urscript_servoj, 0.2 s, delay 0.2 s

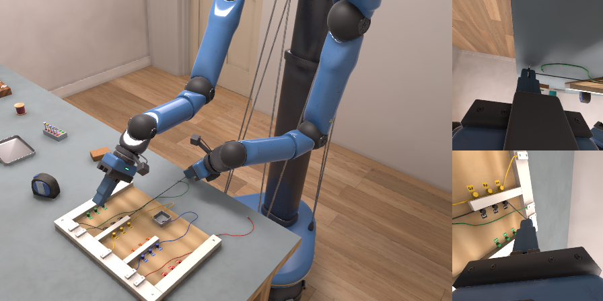R joints -17 30 72 -11 -56 105, 751 -41 84, 73 6 -68, 68 6 73, 0. L joints -12 1 102 44 -88 111, 450 -19 26, 6 -73 -69, 100 8 0, 2. Torso joints 639. Camera 1115 710 821, -61 -54 -58, -69 72 6
servoj([-0.3050, 0.5276, 1.2491, -0.1905, -0.9766, 1.8247]) # right
rq_move(255) # right
servoj([-0.2010, 0.0258, 1.7821, 0.7743, -1.5344, 1.9323]) # left
rq_move(249) # left
set_torso([0.639])

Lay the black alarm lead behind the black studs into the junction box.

servoj([-0.2405, 0.4275, 1.4240, 0.1335, -1.1098, 1.8401]) # right
servoj([-0.2349, 0.0410, 1.7646, 0.7654, -1.5111, 1.9542]) # left
rq_move(255) # left
